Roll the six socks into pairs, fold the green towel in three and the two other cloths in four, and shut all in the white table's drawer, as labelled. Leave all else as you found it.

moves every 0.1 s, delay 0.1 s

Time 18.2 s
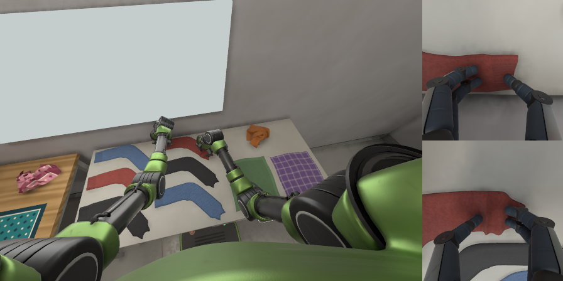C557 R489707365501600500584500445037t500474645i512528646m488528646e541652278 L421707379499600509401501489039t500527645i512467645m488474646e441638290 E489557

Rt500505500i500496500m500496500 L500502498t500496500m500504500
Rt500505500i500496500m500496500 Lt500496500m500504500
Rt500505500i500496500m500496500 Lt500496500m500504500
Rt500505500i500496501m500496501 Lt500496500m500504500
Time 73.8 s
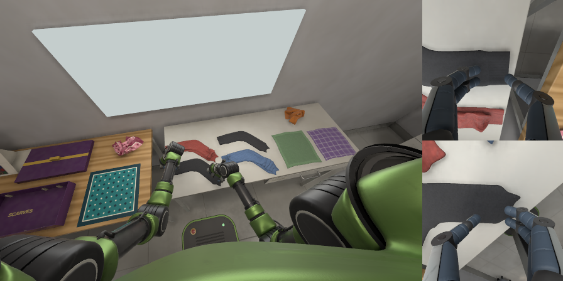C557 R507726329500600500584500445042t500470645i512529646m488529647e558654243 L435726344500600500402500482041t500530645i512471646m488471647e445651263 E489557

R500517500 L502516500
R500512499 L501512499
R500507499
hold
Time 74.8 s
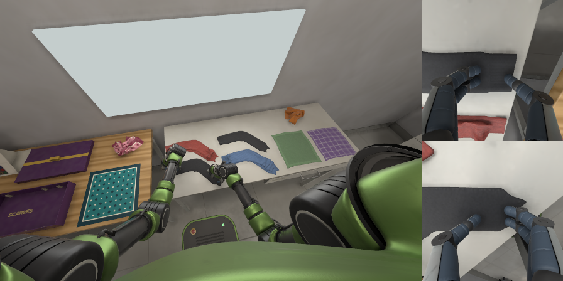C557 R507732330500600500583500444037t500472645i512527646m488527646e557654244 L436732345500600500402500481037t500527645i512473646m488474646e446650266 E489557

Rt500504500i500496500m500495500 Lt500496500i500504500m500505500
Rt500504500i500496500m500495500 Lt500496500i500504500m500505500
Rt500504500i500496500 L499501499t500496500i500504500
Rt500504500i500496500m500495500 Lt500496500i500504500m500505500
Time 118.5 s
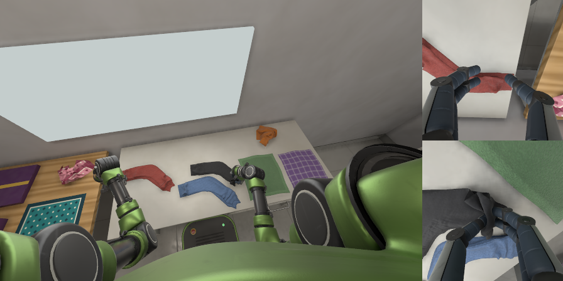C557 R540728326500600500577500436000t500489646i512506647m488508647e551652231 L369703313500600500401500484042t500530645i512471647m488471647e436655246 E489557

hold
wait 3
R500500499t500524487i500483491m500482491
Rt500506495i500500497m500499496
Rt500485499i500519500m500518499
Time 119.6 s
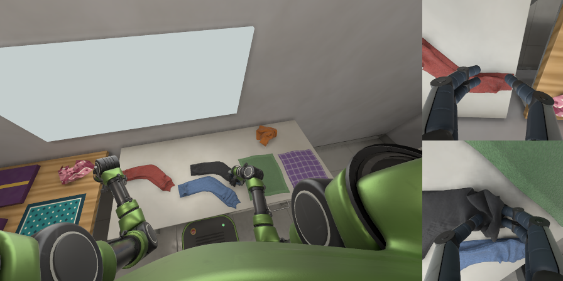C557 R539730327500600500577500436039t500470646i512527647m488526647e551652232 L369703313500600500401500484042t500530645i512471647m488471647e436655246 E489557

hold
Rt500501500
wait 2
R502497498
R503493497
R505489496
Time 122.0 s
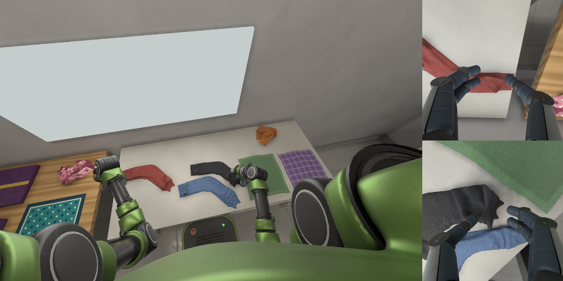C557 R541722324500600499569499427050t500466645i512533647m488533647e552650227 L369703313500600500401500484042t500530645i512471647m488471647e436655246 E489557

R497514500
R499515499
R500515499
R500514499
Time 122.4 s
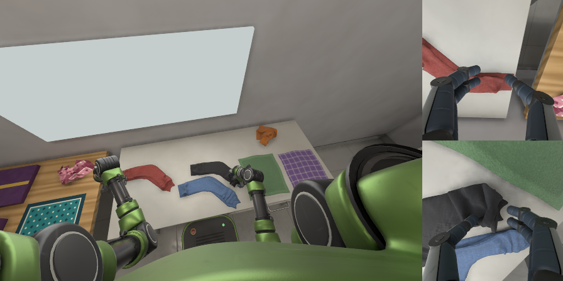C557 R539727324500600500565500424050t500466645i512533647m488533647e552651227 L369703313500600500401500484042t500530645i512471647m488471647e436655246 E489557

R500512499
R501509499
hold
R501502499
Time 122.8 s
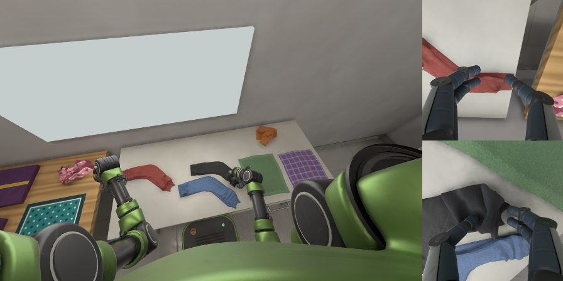C557 R539731324500600500565500424050t500466645i512533647m488533647e552651228 L369703313500600500401500484042t500530645i512471647m488471647e436655246 E489557

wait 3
Rt500504500i500496500m500496500
Rt500512500i500488500m500488500
Ri500488500m500488500
Rt500512500i500488500m500488500
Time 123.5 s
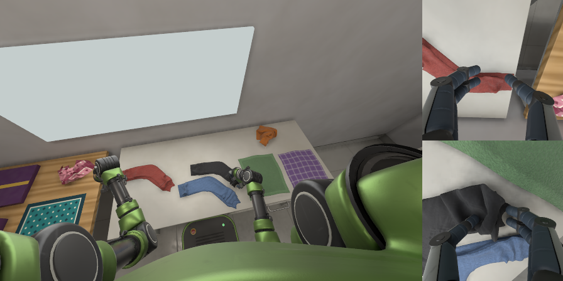C557 R539731324500600500565500424037t500472645i512527647m488527647e552651228 L369703313500600500401500484042t500530645i512471647m488471647e436655246 E489557

Rt500512500i500488500m500488500
Rt500502499i500498499m500497499
Rt500510496i500492497m500491497
Rt500504500i500496500m500496500
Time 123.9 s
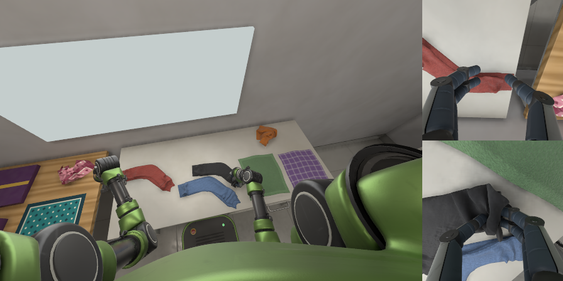C557 R539731324500600500565500424017t500482645i512516647m488516647e552651228 L369703313500600500401500484042t500530645i512471647m488471647e437655246 E489557

Rt500509498i500493498m500493498
Rt500514495i500488496m500489496
Rt500499501i500501500m500501500
Rt500504499i500496500m500495499
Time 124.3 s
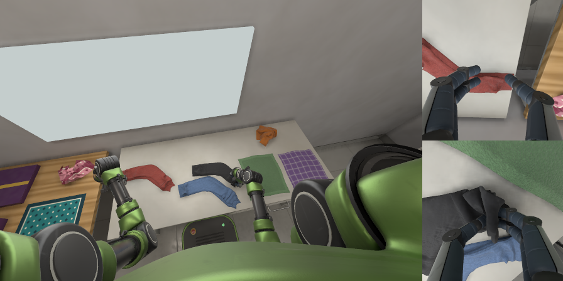C557 R539731324500600500565500424004t500489643i512510645m488511645e552651228 L369703313500600500401500484042t500530645i512471647m488471647e436655246 E489557

Rt500497501i500502501m500501501
Rt500506497i500495498m500494498
Rt500498502i500501501m500501501
Rt500503499i500497499m500497499
Rt500509497i500493498m500493498
Rt500498501i500501501m500501501
Rt500502500i500499500m500498500
Rt500497502i500502501m500502501
Ri500502501
Rt500503501i500496500m500495500
Ri500495500
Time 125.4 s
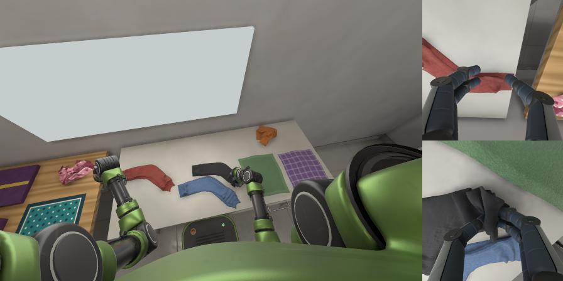C557 R539731324500600500565500424007t500488645i512512647m488512647e552651228 L369703313500600500401500484042t500530645i512471647m488471647e436655246 E489557

Rt500505500i500494500
Rt500501499i500494499m500493499
Rt500501499i500493499m500492499
Ri500492499
Rm500492498
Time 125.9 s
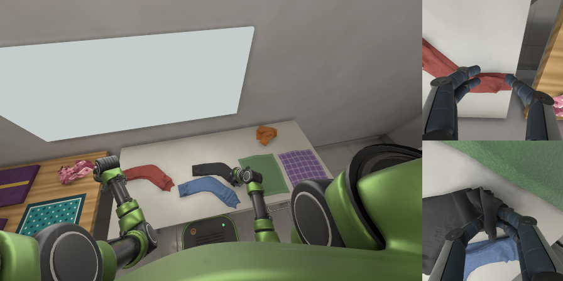C557 R539731324500600500565500424003t500487646i512508648m488508648e552651228 L369703313500600500401500484042t500530645i512471647m488471647e436655246 E489557

Rt500504499i500496498m500494498
Rt500513495i500490495m500488495
Rt500522490i500483491m500482491
Rt500528485i500478488m500477487
Rt500527485
hold
R500499499498500499500
R500497500495500496500
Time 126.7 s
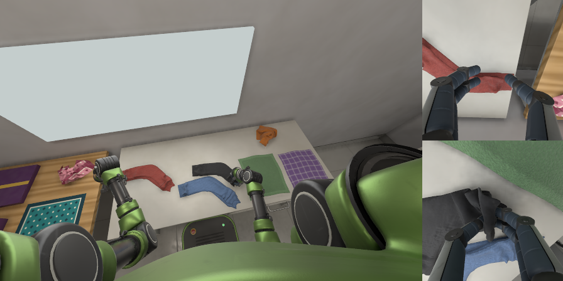C557 R539731324500600500565500424000t500489646i512506647m488506648e552651228 L369703313500600500401500484042t500530645i512471647m488471647e436655246 E489557

R499494501491500493500
R498491503487500489500
R497490503485500487500
R497490504484500486500
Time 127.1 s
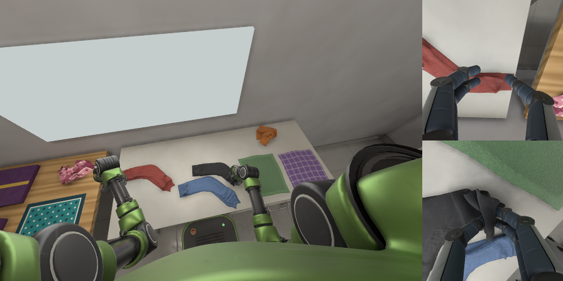C557 R539729325509599489565486425000t500489645i512506647m488506648e554652232 L369703313500600500401500484042t500530645i512471647m488471647e436655246 E489557

R497492504483500486500t500525486
R497493504483500485500
R496494504483500485500
R495495505483501485500
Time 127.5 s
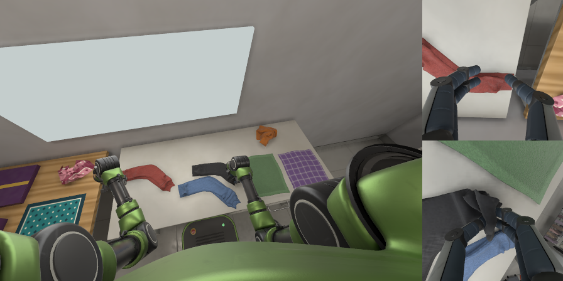C557 R538727325525592471560462430000t500489645i512506647m488506648e554654244 L369703313500600500401500484042t500530645i512471647m488471647e436655246 E489557

R495496506483501486500
R495497506483500486500
R495498506483500486500
R494498506483500486500
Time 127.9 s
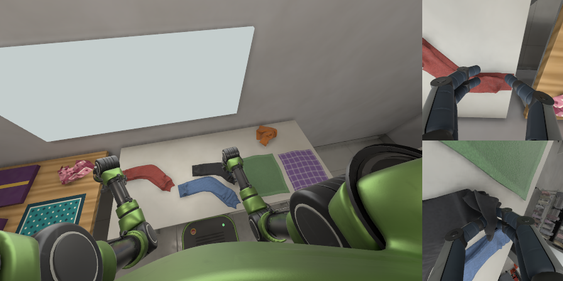C557 R537725327539580454552440440000t500490645i512506647m488506648e551655259 L369703313500600500401500484042t500530645i512471647m488471647e437655245 E489557

R494499507484500486500
R494500507484500486500
R493501508484500486500
R493501508483500486500
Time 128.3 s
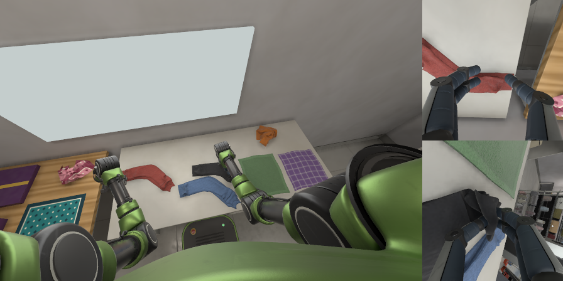C557 R535725329551562440540422453000t500490644i512506647m488506648e545653274 L369703313500600500401500484042t500530645i512471647m488471647e437655245 E489557

R493501508485500487500
R495500506488500490500
R497499503493500493500
R499499501 L501499499
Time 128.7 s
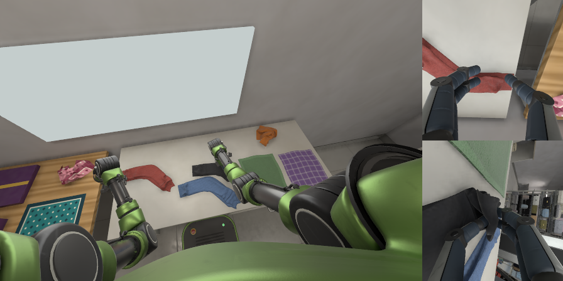C557 R533725331558543431528410467000t500491644i512506648m488506648e537647291 L369703313500600500401500484042t500530645i512471647m488471647e437655245 E489557

hold
hold
hold
hold
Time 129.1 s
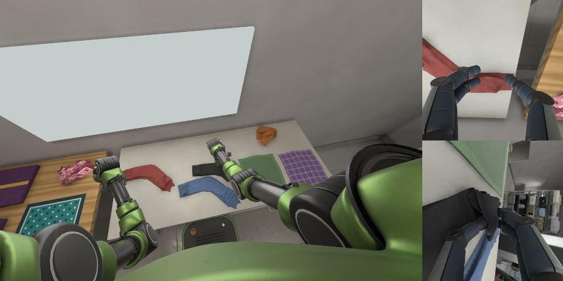C557 R533725332559541430526409469000t500491644i512506648m488506648e535645295 L369703313500600500401500484042t500530645i512471647m488471647e437655245 E489557

hold
hold
hold
hold
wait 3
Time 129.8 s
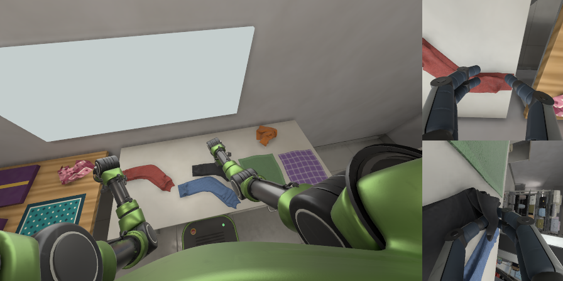C557 R533725332559541430526409469000t500491644i512506648m488506648e535645295 L369703313500600500401500484042t500530645i512471647m488471647e437655245 E489557

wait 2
R500500500501500501500
R499500502502500502500
R498501503504500504500
R497502504505500505500
R496502504505500505500
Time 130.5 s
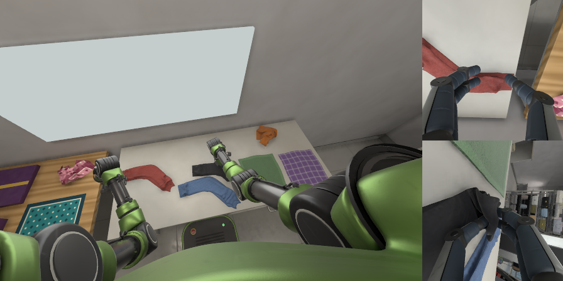C557 R532725333558545432529411466000t500491644i512506648m488506648e536646293 L369703313500600500401500484042t500530645i512471647m488471647e437655245 E489557

R496503505505500504500
R497502504505500504500
R498502503
hold
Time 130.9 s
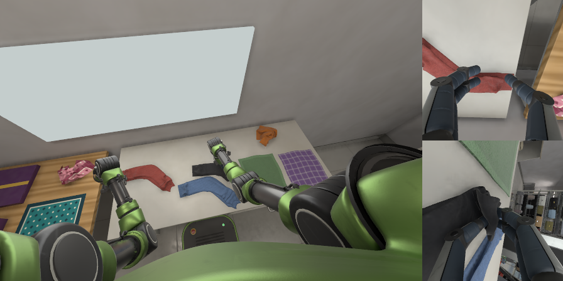C557 R531726334556551434533414461000t500490644i512506648m488506648e537647292 L369703313500600500401500484042t500530645i512471647m488471647e437655245 E489557

R500500500501500501500
hold
hold
hold
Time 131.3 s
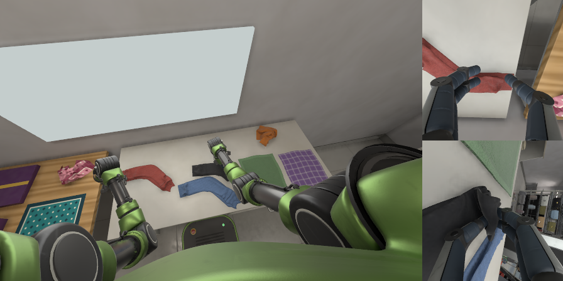C557 R531727335555552435534415460000t500490644i512506648m488506648e537647291 L369703313500600500401500484042t500530645i512471647m488471647e437655245 E489557

Rt500523488
Rt500516492i500486492m500485492
Rt500503498i500500497m500499497
Rt500493501i500509499m500509499
Rt500491501i500510499m500510498
Rt500490502i500509500m500510499
Rt500495501i500505500m500505500
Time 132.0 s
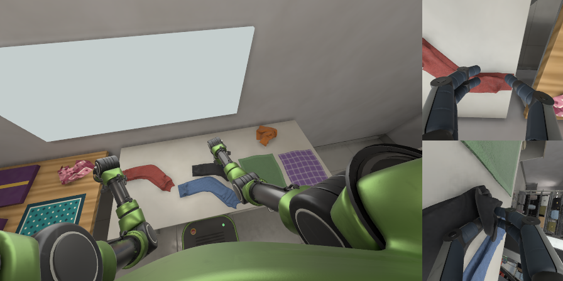C557 R531727335555552435534415460013t500484645i512515646m488514646e537647291 L369703313500600500401500484042t500530645i512471647m488471647e437655245 E489557

Rt500499500i500501500
Rt500501500m500499500
Rm500499500
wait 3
R498499502t500495500i500505500m500505500
R495498506t500487500i500513500m500513500
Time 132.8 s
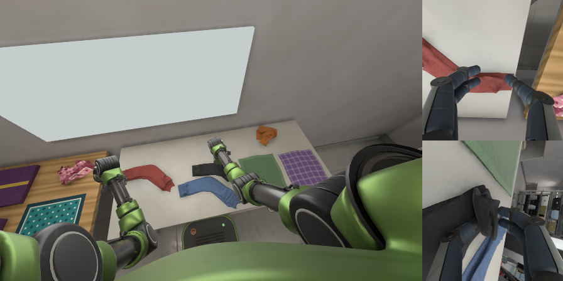C557 R531727335555552435534415460019t500481645i512518646m488518646e537647291 L369703313500600500401500484042t500530645i512471647m488471647e437655245 E489557

R491496510501500501500t500480500i500520500m500520500
R489494513503500502500t500483500i500517500m500517500
R489491513506500505500t500485500
R490488512510500508500t500487500
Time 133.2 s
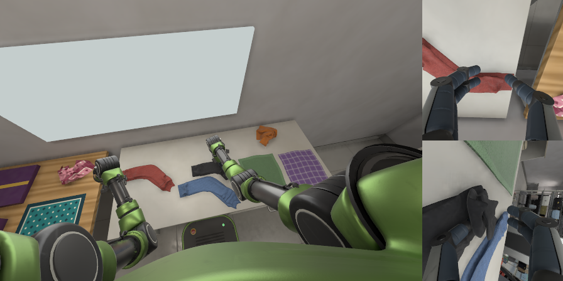C557 R527725339554555436536417458053t500466645i512536646m488536646e535646294 L369703313500600500401500484042t500530645i512471647m488471647e437655245 E489557

R493486509513500511500t500489500
R496484505516500514500t500492499
R500484500517500515500t500498500
R503484496517500515500t500504500
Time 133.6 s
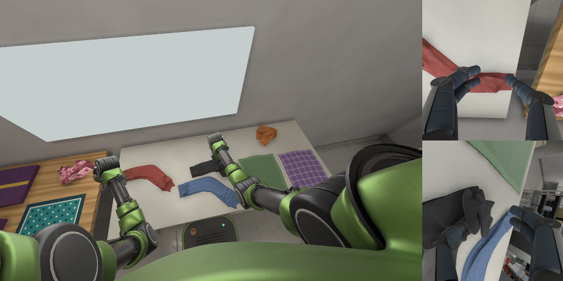C557 R525721341546570445545428447065t500455645i512538646m488538646e539649287 L369703313500600500401500484042t500530645i512471647m488471647e437655245 E489557

R506485493517500515500
R508486491517500515500t500505500
R510487489518500515500
R510489488518500515500
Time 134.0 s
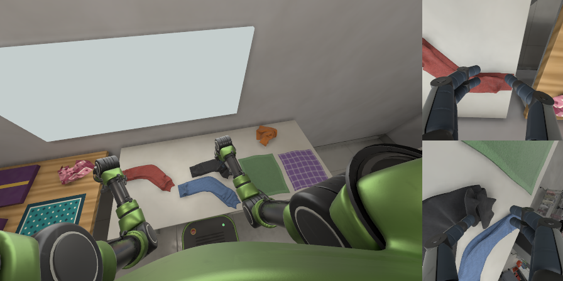C557 R526717340533586461556449435061t500460645i512538646m488538646e546654271 L369703313500600500401500484042t500530645i512471647m488471647e437655245 E489557

R511491487518500515500
R511493487518500515500
R511496486517500515500
R511499486517500515500
